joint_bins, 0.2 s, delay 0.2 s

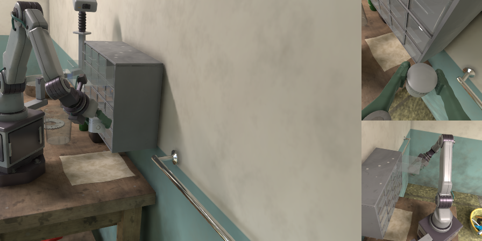R joints 32 34 101 46 78 35, 382 -60 294, 9 77 -63, 100 -5 9, 46. Camera 903 -987 703, -26 90 -34, 95 31 10

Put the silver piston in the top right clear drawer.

125 116 99 119 156 147 91
